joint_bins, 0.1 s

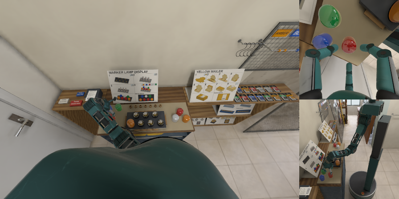R joints -73 30 83 -26 -82 -141, 275 469 109, 0 -1 -100, -86 -51 1, 65, tips 0 -41 153, 35 20 153, -35 20 152. Torso joints 797. Base. Head 25 55. Camera 95 32 801, 51 24 -82, 43 -90 0

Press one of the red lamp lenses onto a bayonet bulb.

128 128 126 128 130 129 113 128 128 128 128 128 128 128 128 128 128 128 128 128 128 128
